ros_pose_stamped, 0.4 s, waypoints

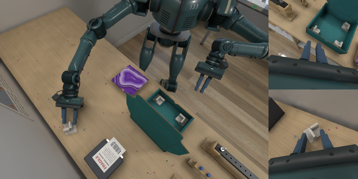R 764 -384 33, 78 12 -62, 16 -99 1, 39. L 482 176 139, 70 -12 -70, -16 -99 0, 16. Base. Camera 877 -74 710, -47 -7 -88, -25 97 5
right_pose: {position: {x: 0.7644, y: -0.3838, z: 0.0334}, orientation: {x: -0.896, y: -0.076, z: -0.436, w: 0.033}}
right_gripper: {position: 0.0389}
left_pose: {position: {x: 0.4821, y: 0.1757, z: 0.1392}, orientation: {x: 0.920, y: -0.075, z: 0.383, w: 0.033}}
left_gripper: {position: 0.0160}
base: {forward: 0.0000, left: 0.0000, turn_left: 0.000}

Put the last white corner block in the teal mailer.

right_pose: {position: {x: 0.7643, y: -0.3836, z: 0.0326}, orientation: {x: -0.896, y: -0.076, z: -0.436, w: 0.033}}
right_gripper: {position: 0.0089}
left_pose: {position: {x: 0.4823, y: 0.1757, z: 0.1390}, orientation: {x: 0.920, y: -0.075, z: 0.383, w: 0.033}}
